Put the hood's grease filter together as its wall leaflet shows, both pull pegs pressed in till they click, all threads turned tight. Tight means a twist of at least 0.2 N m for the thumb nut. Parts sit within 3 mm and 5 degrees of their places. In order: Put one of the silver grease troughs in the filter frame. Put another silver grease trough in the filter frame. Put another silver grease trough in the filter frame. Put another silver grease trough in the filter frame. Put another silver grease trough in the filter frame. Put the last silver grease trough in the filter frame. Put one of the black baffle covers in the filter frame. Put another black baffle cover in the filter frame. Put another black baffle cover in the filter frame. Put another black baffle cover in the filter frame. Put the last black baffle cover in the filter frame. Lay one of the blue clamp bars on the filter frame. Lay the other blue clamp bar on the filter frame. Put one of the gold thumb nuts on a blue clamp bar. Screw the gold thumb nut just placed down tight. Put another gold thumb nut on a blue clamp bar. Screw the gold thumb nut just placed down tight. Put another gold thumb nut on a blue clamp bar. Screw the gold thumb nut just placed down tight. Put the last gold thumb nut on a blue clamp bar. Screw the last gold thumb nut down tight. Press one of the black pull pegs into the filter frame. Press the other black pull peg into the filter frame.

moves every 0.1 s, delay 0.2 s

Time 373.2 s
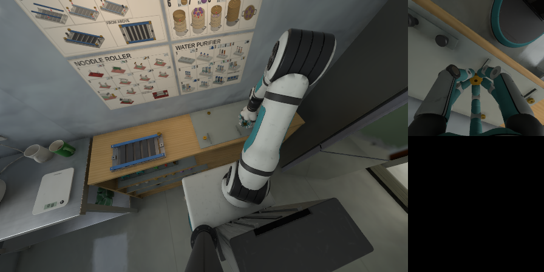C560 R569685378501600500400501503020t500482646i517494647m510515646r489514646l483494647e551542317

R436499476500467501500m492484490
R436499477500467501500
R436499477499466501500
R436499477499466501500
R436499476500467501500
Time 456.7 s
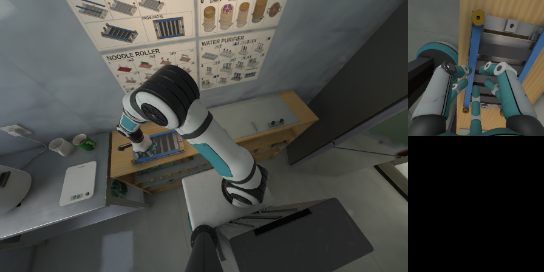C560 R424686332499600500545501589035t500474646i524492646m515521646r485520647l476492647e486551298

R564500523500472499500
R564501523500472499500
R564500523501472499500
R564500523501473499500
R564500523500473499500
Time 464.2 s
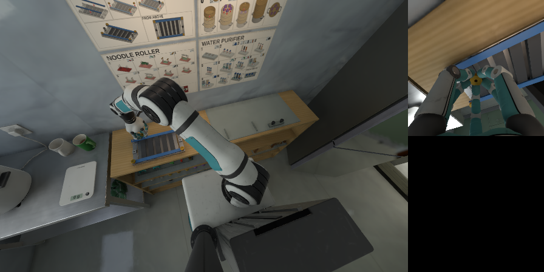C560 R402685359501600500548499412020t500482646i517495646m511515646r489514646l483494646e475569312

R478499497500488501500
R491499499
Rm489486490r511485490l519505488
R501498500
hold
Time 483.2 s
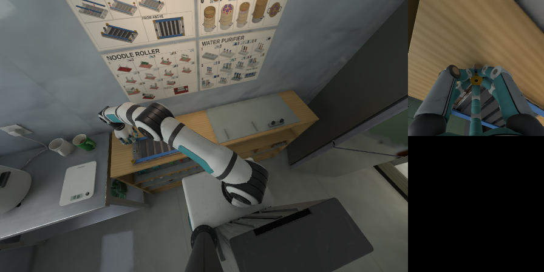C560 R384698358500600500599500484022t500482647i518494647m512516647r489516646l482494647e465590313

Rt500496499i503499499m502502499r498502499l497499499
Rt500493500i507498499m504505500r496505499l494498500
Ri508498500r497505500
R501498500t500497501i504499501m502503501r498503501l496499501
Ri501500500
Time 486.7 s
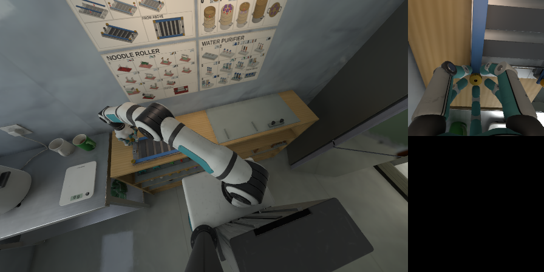C560 R385698358501600500452500412036t500474647i525492646m515521647r485521647l475491647e465590313

R501499500500448500500
R501499500500448500500t500503500i498501500m498497500r502497500l503502500
R501498499500448501500t500505500i496502500m497496500r503496500l505502500
R502499499500452501500t500505500m497496500r503496500l505502500
R502498500500471500500t500505500i496501500m497495500r503496500l506502500
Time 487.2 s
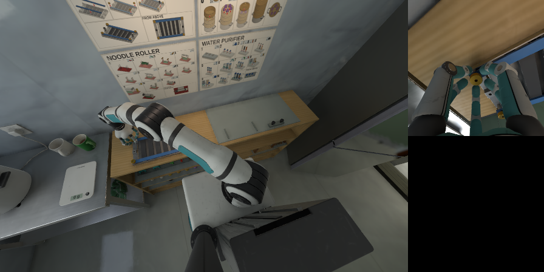C560 R384698358500600500546500411033t500476647i524492646m515520647r486520647l476492647e465590313

Rt500505500i496501500m497495500r503496500l506502500
R501499499500499500500t500505500i496501501m497495500r503495500l506502500
Rt500500499i496501500m499499499r501499499l501500499
R502499499500505500500
R501500499500524500500t500508496i493502495m494492495r505492495l510504494
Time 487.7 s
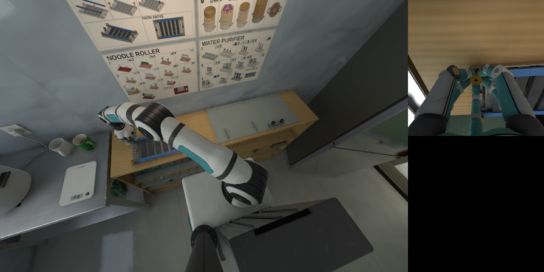C560 R384697358500600500574500433022t500481648i519494647m512516648r489515648l482494648e465590313

R501500499500543500500t500513494i487505492m490487492r509487492l518506491
R501499499500551500500r509486492
R502499499500552500500t500513494i486506492m489486491r509485491l519505490
R502499499500552500500t500514493i484507491m488485490r510484490l520505489
R502499499500553500500i483508490m488484489r510483489l521505488
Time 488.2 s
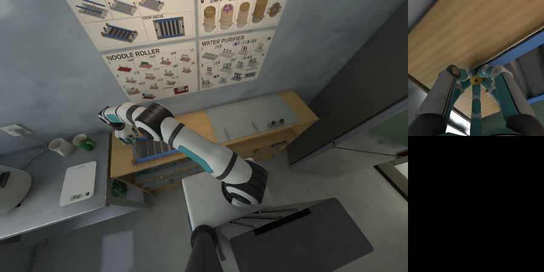C560 R385698358500600500511500401020t500482647i517493646m511514647r490515646l483495647e465590313

R502499499500553500500l521506488
R502499499500552500500
R501499499500552500500
R501499499500553500500
R501499499500553500500
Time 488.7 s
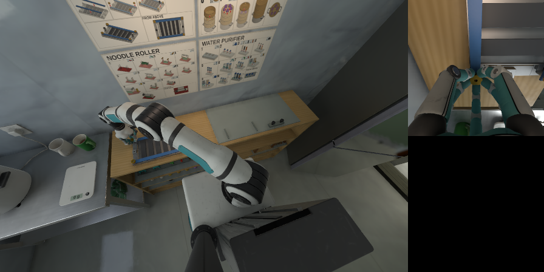C560 R385698358500600500424500435019t500482647i517494646m510515647r490515646l483494647e465590313

R501499499500552500500
R502499499500552500500
R502499499500552500500
R501499499500552500500
R501499499500553500500
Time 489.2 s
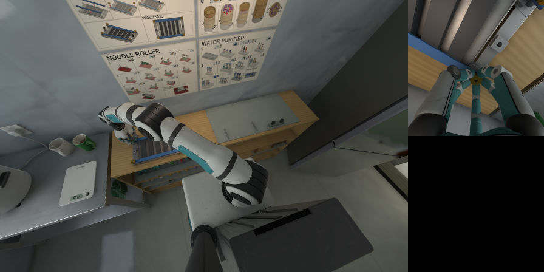C560 R385698358500600500401500517019t500482647i517494646m510515647r490515647l483494647e465590313

R501499499500553500500i484508490r509482489
R501499499500552501500
R501499499500552501500
R501499499500553500500
R501499499500553500500
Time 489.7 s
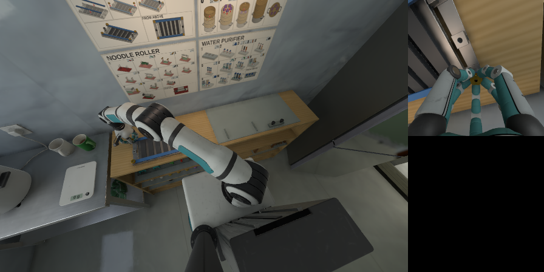C560 R385698358500600500458500591020t500482647i517494646m510515647r489514647l483494647e465590313

R501499499500552501500m490483489
R501499499500552501500
R501499499500552500500
R501499499500552500500
R501499499500553500500
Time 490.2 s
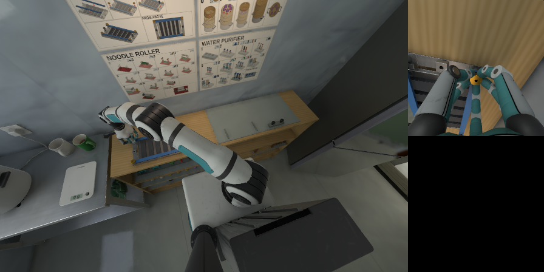C560 R384698358500600500560500580020t500482647i517494646m510515647r489514647l483494647e465590313

R501499499500553501500
R501499499500552500500t500507496i492504495m495491495r505491495l511504494
R501499499500552500500t500501500i499500500m499500500r500499500l501500500
R501499500501546500500t500499500i501500500m500501500r499500500l499500500
R502499500501527500500r499500500l499499500
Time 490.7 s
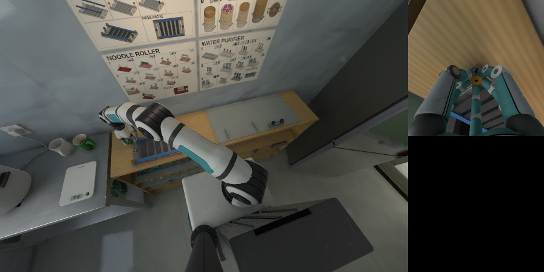C560 R384698358500600499600500495021t500482647i518494646m511515647r490515647l483495647e465590313

Rt500499499i501500499m500500499r499500499
Rm500501499r499500499l499499499
Rt500495499i504499499m503504499r496504499l496498499
R501499499500499500500t500492500i507498500m504506500r495506500l492497499
R501498499500483500500t500494500m503504500r497505500l494498499
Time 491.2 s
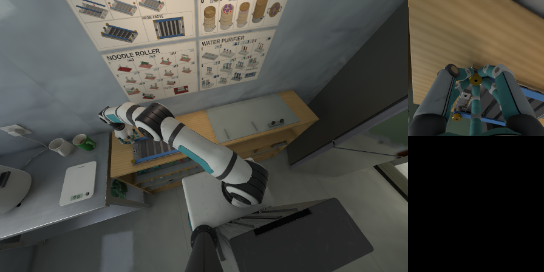C560 R385698358500600500596500472026t500479646i520493646m512517646r488517646l480493647e465590313

R501498499500462501500t500498500i503499501r499502500l497499500
R501498499500450501500i500500501
R502498500500448500500
R502499500500448500500
R501499500500447500500
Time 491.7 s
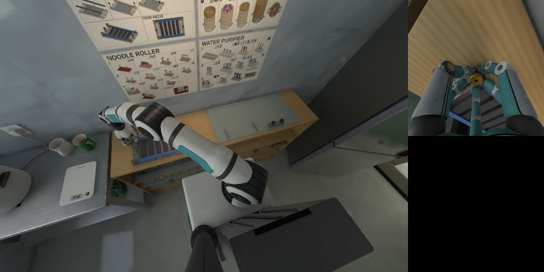C560 R384698358500600500596500527036t500474646i525491647m515521646r485521646l475491647e465589313

R501498499500447500500
R501498499500448500500
R501498499500448500500
R501498499500448500500
R501498499500448500500
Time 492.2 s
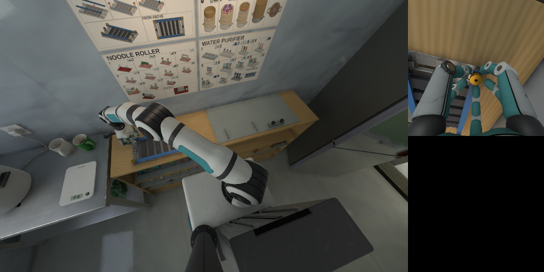C560 R385698358500600500522500598036t500474646i525492647m515521646r485521646l475491647e465590313

R502498500500447500500
R502498500500447500500
R501498499500448500500
R501498499500448500500
R501498499500448500500
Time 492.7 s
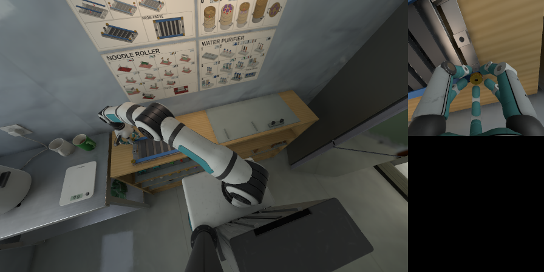C560 R385697358500600500439500579036t500474646i525492647m515521646r485521646l475491647e465590313

R502498499500448500500
R501498499500448500500
R501499499500448500500
R501499499500447500500
R502498500500447500500
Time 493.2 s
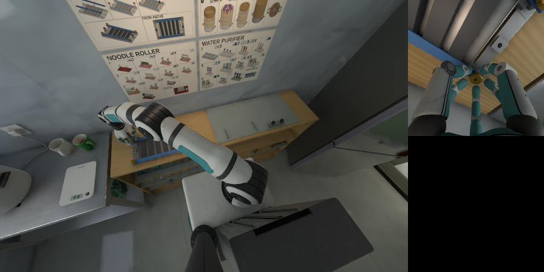C560 R384697358501600500401501485036t500474646i525492647m515521646r485521646l475491647e465590313

R502498500500448500500
R501498499500448500500
R501498499500448501500
R501498499500448501500
R502498500500448500500
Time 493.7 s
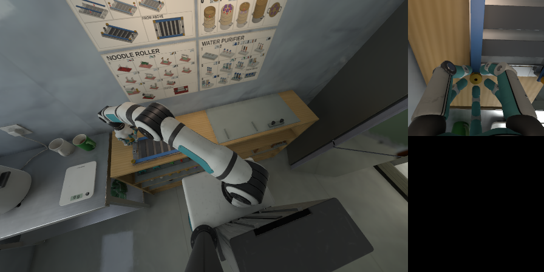C560 R385697358500600500457500410036t500474646i525492647m515521646r485521646l475491647e465589313

R502499499500447500500
R501499499500447500500t500502500i497501500m499498500r501498500l502501500
R501498499500448501500t500504500i495502500m498496500r502496500l505502500
R501498500500451501500i495502500
R502498500501467500500t500504500i495502500m497496500r503496500l505502500
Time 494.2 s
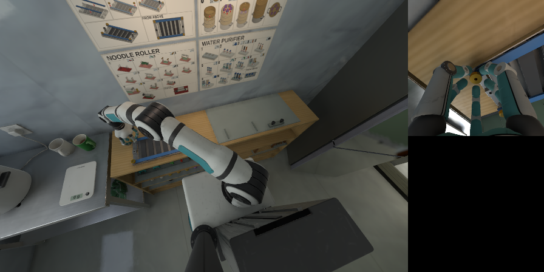C560 R384697358500600500543500410034t500475646i524492647m515520646r485520646l476492647e465589313

Rt500504500i495502500m497496500r503496500l505502500
R501499499500498500500t500504500i495502500m497496500r503496500l505502500
Rt500504500i499500499m497496500r503496500l501500499
Rt500501500i496501498m498498499r502498499l504501499
R501499499t500505497i489504494m494492495r506492495l511503495
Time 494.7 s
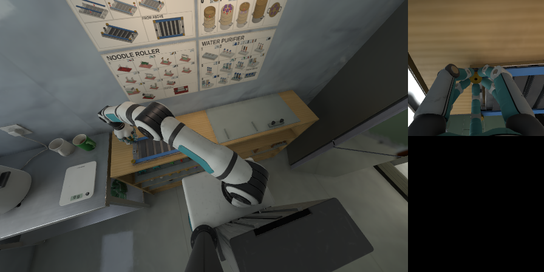C560 R385697358500600500574500432022t500481647i519494647m511515647r489515647l481494647e465589313

Rt500510494i482506490m490487490r510487490l517506490
Rt500512493i480507488m489485489r511485489l519506488
Rl518506489
Rt500509495i482507489m491486490r509487491
Rt500503499i488505493m494491494r506491494l511504494
Rt500504498i486505492m493490493r507490493l513505493
R501502499500502500500t500505497i485505491m492489492r508489492l514505492
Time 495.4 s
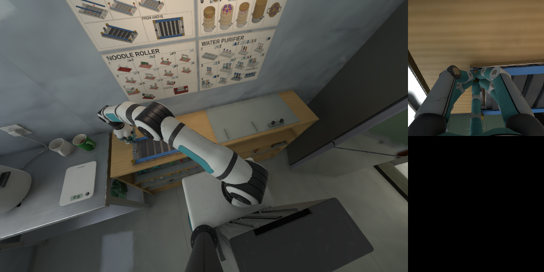C560 R384696358500600500574500432012t500487643i514495645m508512645r492512644l486495645e465589313

R501502499500520500500m492488492
R501502499500540500500l514505491
R502502499500550500500
R502502499500553500500
R502502500500554500500
R502502499500554500500
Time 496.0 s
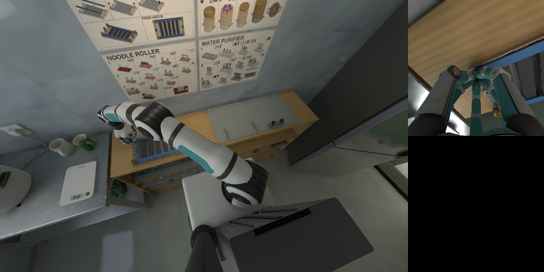C560 R384696358500600500525500403012t500487643i514495645m509512645r492512644l486495645e465589313

R502502499500553500500i484506490
R502502499500553500500
R502503499500554500500
R502503499500554500500
R502504499500553500500
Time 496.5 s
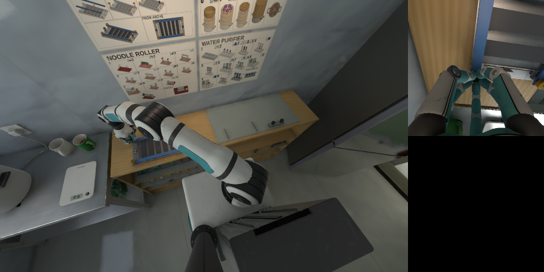C560 R384696358500600500433500425012t500487643i514495645m509512645r492512645l486495645e465589313

R502504499500553500500
R502504499500553500500
R502505499500554500500
R502505499500554500500
R502506499500553500500
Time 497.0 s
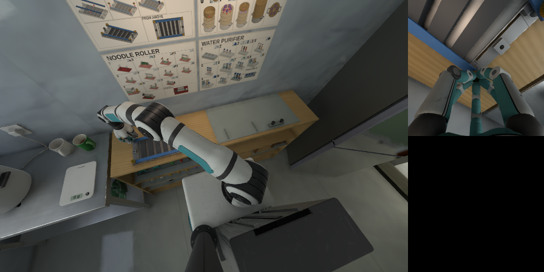C560 R384696358500600500401500513012t500487643i514494645m509512645r492512644l486495645e464590313

R502506499500553500500
R502507499500554500500
R502507499500554500500
R502507499499554500500
R502508499499554500500
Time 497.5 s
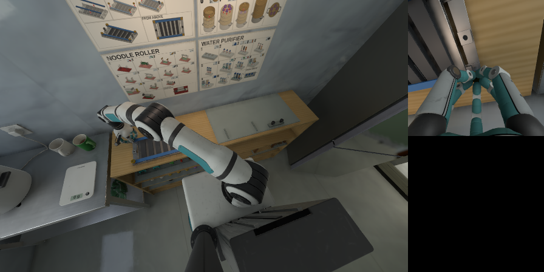C560 R384696358500600500447500585012t500486643i513492645m510510645r493513644l485497645e464590313

R502508498500554500500
R502508498500554500500i487511491l517498491
R502509498500554500500m487493492
R503509498500554500500l518494492
R503509498499554499500
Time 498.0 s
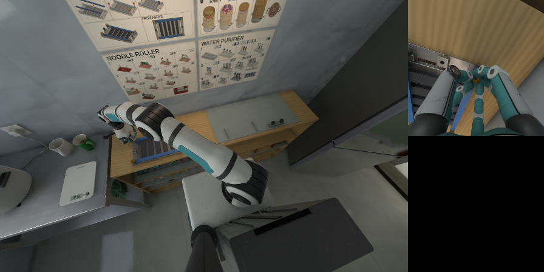C560 R384696359500600500549500587013t500487643i510490644m513505644r500516643l483506644e464590313

R503509498499555499500
R503509498500555499500
R503509497500546499500i489510493l515486494
R503509497499526499500l514485495
R503508497499510499500m486499495
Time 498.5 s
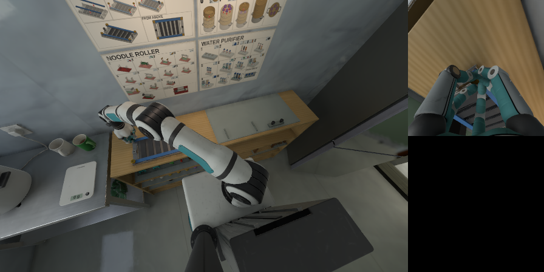C560 R383697359499600500600501509012t500488641i510491643m514502642r506515641l487514641e464590313

hold
Rl512483497
R503506497t500503500i489507494m490497496r495490497l510488497
R503501497t500497502i497504498m495503499r492495500l504486500
R504494497t500490505i508501502m501511503r486503504l493484505
R506483497t500487505i513499503m504515504r483508506l487483506
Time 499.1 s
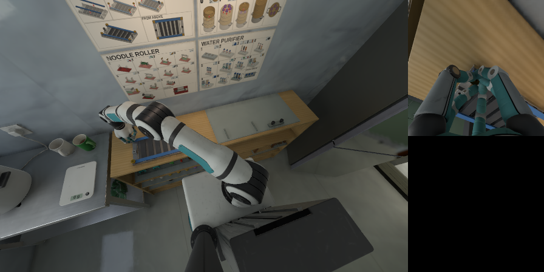C560 R383697359498600500600502495012t500488641i510491643m515501641r507515640l488515640e465589313

R513475499i511500502m505513504r487510505l487486505
R526473503i508500502m500511503r489504503l492491503
R540479506
R553487507500501499500
R563494508m499501500
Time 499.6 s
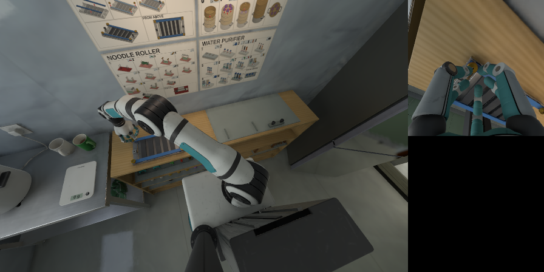C560 R390689359499600500600501494033t500475646i522491646m517517646r489522646l477494646e470579312

R567497509
R568498509
R569498509
R569498509500501500500
R569499509
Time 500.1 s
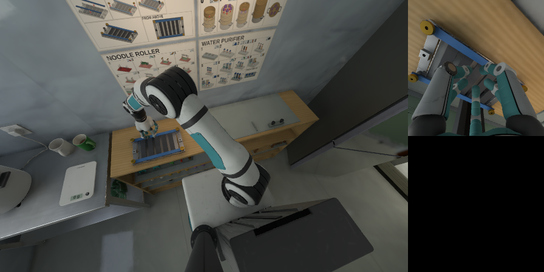C560 R426685363499600500600501493034t500475647i524492647m515521647r485520646l476492646e489556313

R569499509500501499500
R569499509
R568498509
R568498509
R569499509500501499500
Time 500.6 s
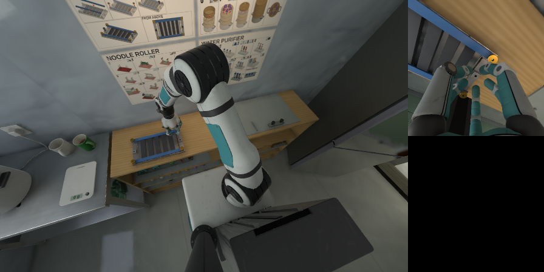C560 R462685368499600500600501492034t500475647i524492647m515521647r485520646l476492646e507546314

R569499510
R569499510
R568498510
R569499509
R569499509500501499500
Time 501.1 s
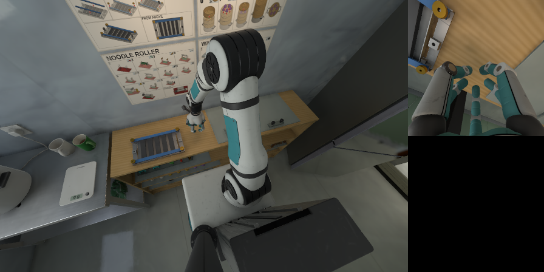C560 R499685373499600500600501491034t500475647i524492647m515521647r485520646l476492646e523541315

R569499510
R569499510
R569498510
R568499510500501499500
R568499510
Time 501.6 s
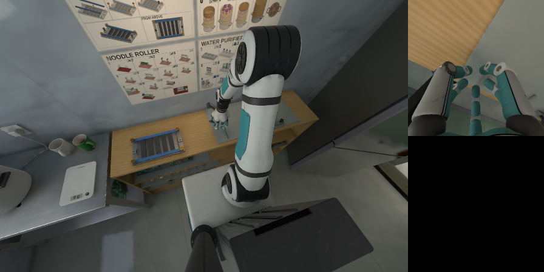C560 R535684377499600499600501490034t500475647i524492647m515521647r485520646l476492646e538540316

R569499510
R569498511
R569499510500501499500
R569499510
R569499510
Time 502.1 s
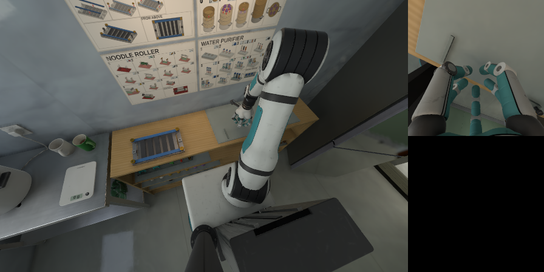C560 R568684382499600499599501489034t500475647i524492647m515521647r485520646l476492646e551543319

R568498510
R568498510501501499500
R565499509
R558499508
R546499506
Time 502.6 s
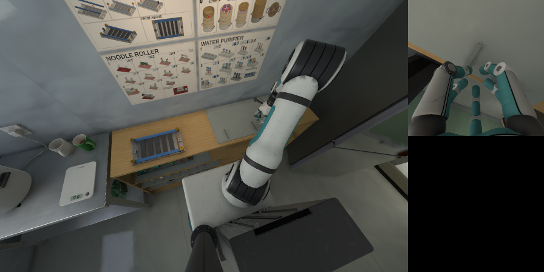C560 R608684387499600500599501488034t500475647i524492647m515521647r485520646l476492646e571553323

R531498504
R518498502
R508499500
R502499499
hold
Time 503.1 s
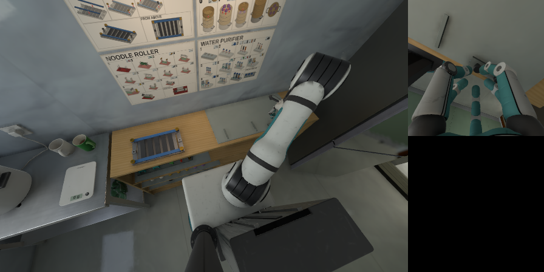C560 R627684390499600500599501488034t500475647i524492647m515521647r485520646l476492646e578559325

hold
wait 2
R498499499
R497499499
hold
hold
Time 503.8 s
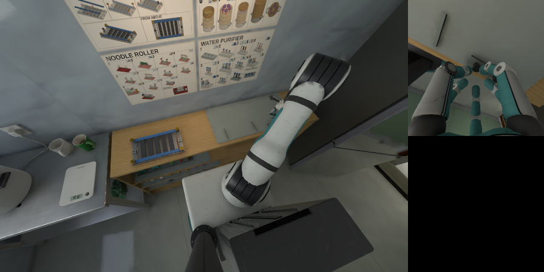C560 R627684390500600500599500488034t500475647i524492647m515521647r485520646l476492646e578559325

R499500499500501500500
R500508499500502500500
R500518499500503500500
R501524499500503500500
R500525499500503500500
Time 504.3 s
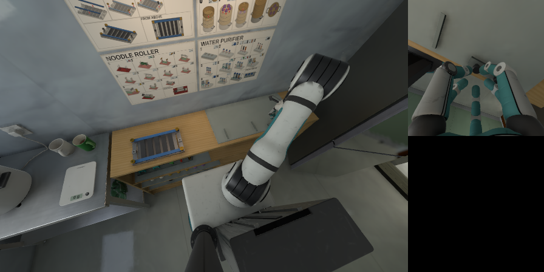C560 R627688390500600500599500485034t500475647i524492647m515521647r485520646l476492646e579561326

R500519499
R499512499
hold
hold
hold
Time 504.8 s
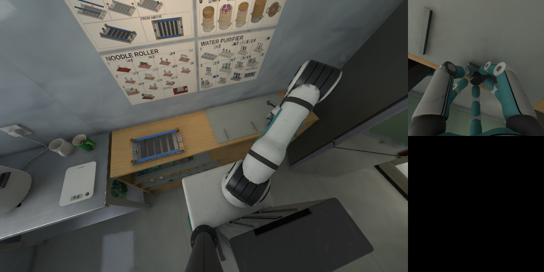C560 R627697390500600500598500482034t500475647i524492647m515521647r485520646l476492646e581566329

hold
Rt500504500i496502500m498497500r502498500l503501500
Rt500505500i495502500m497496500r503496500l504502500
Rt500505500i495502500m497496500l505502500
Rt500505500i494502500m497495500r503496500l505502500
Rt500505500i495502500m497495500r503496500l505501500
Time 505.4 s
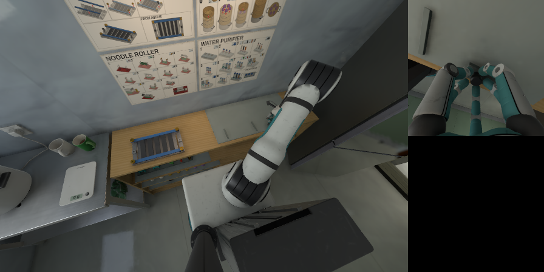C560 R627697390500600500598500482026t500479647i520493647m513518647r487517647l479493647e581566329

Rt500505500i494502500m497495500r503496500l505501500
Rt500501499i498501499m499498499r501499499l501500499
Rt500507496i489504494m494491494r506492495l509503495
Rt500513492i481506488m488484488r511484489l518506489
Rt500517489i476508483m485480483r515480484l524508484
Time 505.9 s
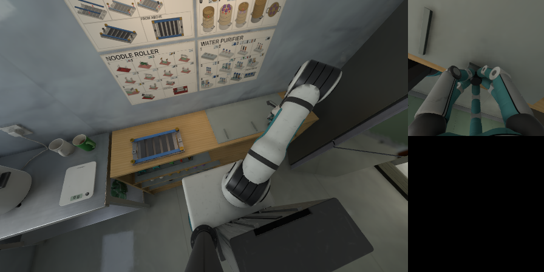C560 R627697390500600500598500482020t500483647i516495647m511515647r489515647l482494647e581566329

Rt500517490m486480485l523508485
R500496499t500516491
R499492499i478507485
R499487498m486481485
R494485497500499500500
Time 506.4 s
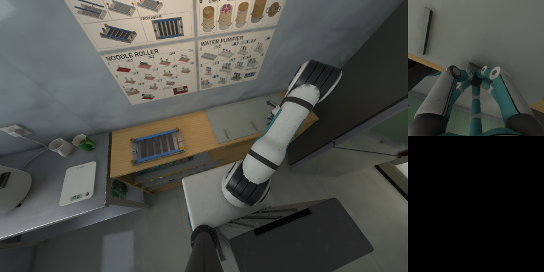C560 R627696390500600500598500482018t500484646i515495646m510514646r490514646l484495646e581566329

R485484496500497500500
R471486494500493500500
R456490491500490500500
R444494488500487500500
R436496487500485500500
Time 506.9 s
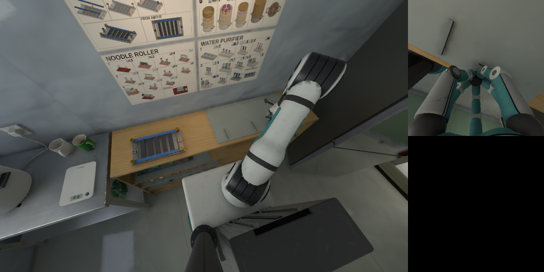C560 R615689388500600500600500492018t500484646i515495646m510514646r490514646l484495646e573557325

R432498486500484500500
R431498485500484501500
R431498485500484501500
R431497486500484501500
R431497486500484501500i478508485r513480485
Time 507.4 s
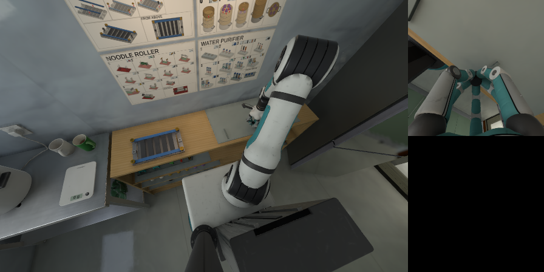C560 R583688382500600500598500518018t500484646i515495646m510514646r490514646l484495646e560548322

R432498486500484501500
R432498486500484501500
R431498486500484501500
R431498486499484501500
R432498486499483501500
